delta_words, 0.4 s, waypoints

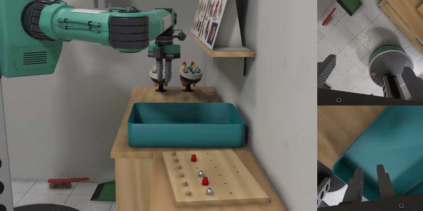R 19 248 1391, 0 100 1, 80 1 -60, 23. L -298 -6 2097, 0 100 0, 55 0 -84, 110. Base. Camera 431, 0 24 97, 100 0 0

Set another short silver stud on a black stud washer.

R left 6 down 18 near 153 cw 1 L right 0 tipaway 0 B500500500
